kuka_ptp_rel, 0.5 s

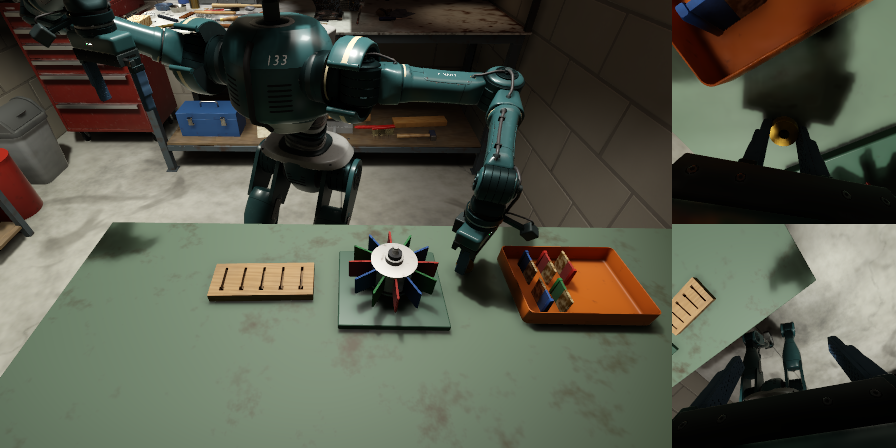R joints 123 43 -85 112 -57 106 -106, 344 -157 309, 0 0 -100, 0 -100 0, 110. L joints 95 116 -106 112 84 -80 69, 225 549 18, 0 -1 -100, 95 -30 0, 33. Torso joints 340. Base. Camera 801 503 598, -67 -30 -67, -41 91 0

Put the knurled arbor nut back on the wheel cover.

R: PTP_REL {A1 -0.08, A2 0.02, A3 -0.05, A4 0.08, A5 -0.08, A6 -0.09, A7 0.00}
L: PTP_REL {A1 1.21, A2 0.15, A3 14.39, A4 1.67, A5 5.54, A6 -14.39, A7 2.84}
L: GRIP(19.9)
